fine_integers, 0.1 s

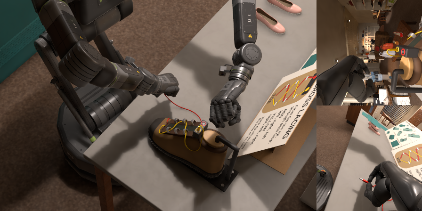R 341 -23 56, -6 7 -100, 18 98 5, 0, tips 17 37 106, 19 53 108, 7 45 63, -10 42 56, -22 42 51. L 664 -91 286, 72 -42 -55, 29 90 -31, 5, tips 18 -32 106, 18 -62 108, 6 -43 74, -9 -40 66, -21 -39 60. Base. Camera 1059 -810 1591, -38 40 -84, 69 72 3
34131,-2325,5623,-2785,-30624,-926,0,1744,3729,10608,1896,5258,10805,672,4458,6306,-982,4217,5615,-2183,4228,5099,66421,-9119,28571,1591,21924,-5233,548,1761,-3187,10618,1830,-6156,10760,595,-4314,7421,-947,-4029,6572,-2137,-3884,5951,0,0,0

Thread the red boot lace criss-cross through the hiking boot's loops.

35796,-3257,6843,-7402,-30582,-1781,0,1844,4480,10258,2096,4508,10354,669,4409,6345,-988,4272,5564,-2158,4199,5155,64668,-8378,28750,969,23002,-4708,584,1762,-3183,10612,1824,-6135,10747,584,-4344,7379,-950,-4013,6521,-2120,-3884,5955,3,3,-1
